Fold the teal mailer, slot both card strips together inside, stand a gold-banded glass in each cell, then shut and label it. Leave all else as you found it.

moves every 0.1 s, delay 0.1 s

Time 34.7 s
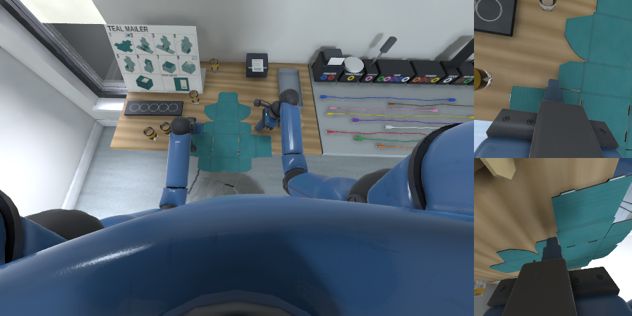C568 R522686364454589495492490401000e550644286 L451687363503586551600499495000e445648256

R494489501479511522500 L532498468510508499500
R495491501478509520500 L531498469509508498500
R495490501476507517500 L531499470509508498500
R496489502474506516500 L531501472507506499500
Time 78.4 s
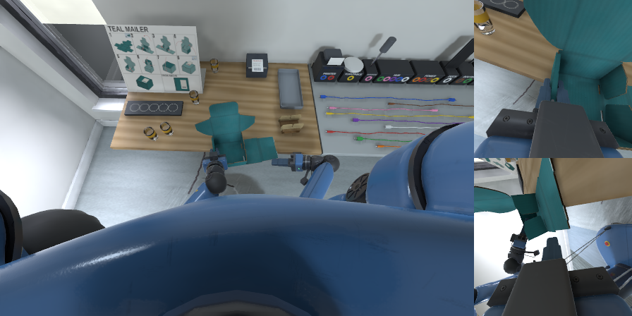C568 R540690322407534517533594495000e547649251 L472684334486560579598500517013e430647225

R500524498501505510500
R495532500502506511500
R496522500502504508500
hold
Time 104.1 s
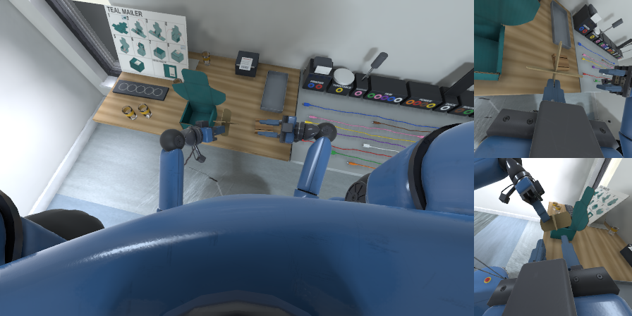C568 R521648342406526524514466593034e550650255 L482657347559560554580454463001e444650241

R532511499482517486500 L474503517497499516500
R531510500483518487500 L474504517496498514500
R530509500483520488500 L474504516495498513500
R529508498483521489500 L474504515493498513500
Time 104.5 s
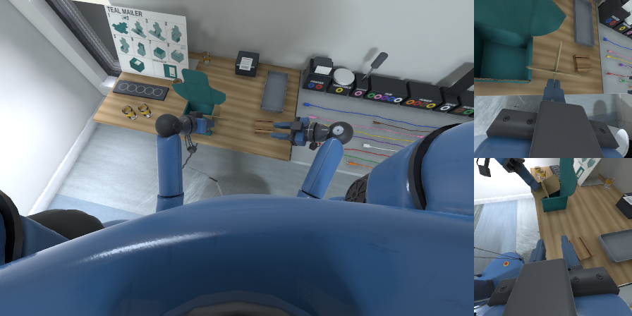C568 R535653342424554536534487593034e549650253 L471658354543574551590471467001e444649252

R528508498484522490500 L475503515492497513500
R525507498486523491500 L476503514491496512500
R523505498487524492500 L476503513491496512500
R520504497487525492500 L477502512491496512500
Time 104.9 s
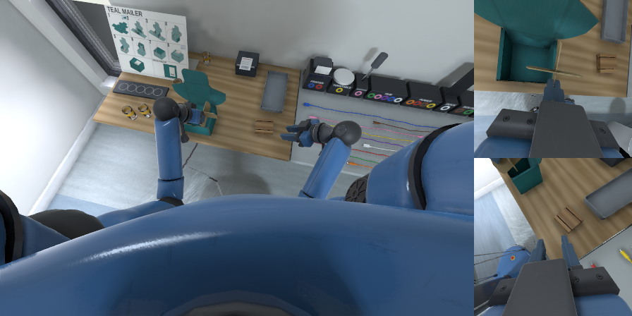C568 R548656341447574542563501578034e549649252 L459660361526587543595485473001e444647265

R518503497487525493500 L479502511491497511500
R516502497489526494500 L484501508493498509500
R514502497491527495500 L489500505496498506500
R512501496492527495500 L495500502498499503500
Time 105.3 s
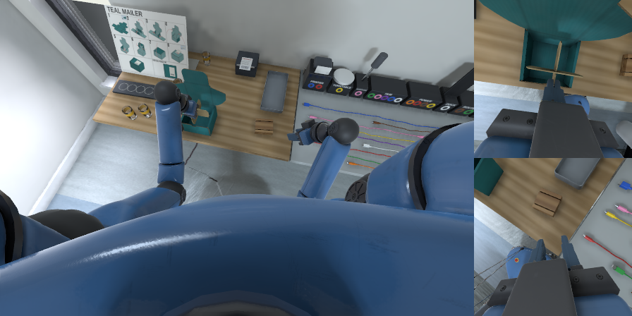C568 R556658340473586543588504547034e549649251 L450661365509594532598498479001e444643276

R510500496492526495500
R507499497494520496500
R505500499496513497500
R503500499498507499500
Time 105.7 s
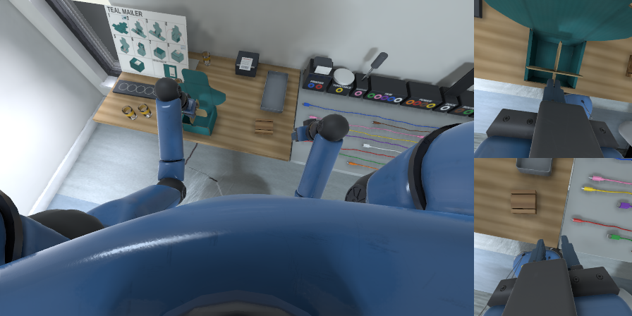C568 R561658339495592539599501511034e550650252 L449661366506595530598500479001e444642278

hold
L500499500
hold
L500500502
L502506510
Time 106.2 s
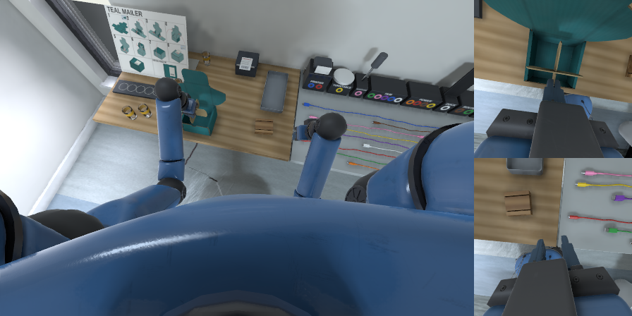C568 R562658339498593538600500504034e550650252 L449661366506595530598500479001e444642278

L503511517
L502513514499500500500
L501514507
L501522502
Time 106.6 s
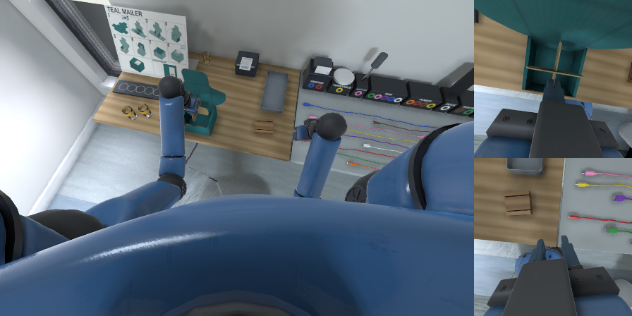C568 R562658339498593538600500505034e550650252 L450665371506595529598500479001e445641281

L500532499
L500535499
L500533499
L500524500
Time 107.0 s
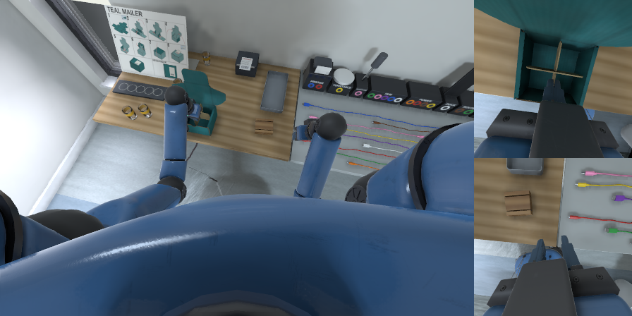C568 R562658339498593538600500505034e550650253 L450678372506595529598500479001e445642278

L500513500500500500513
L500505499
hold
hold
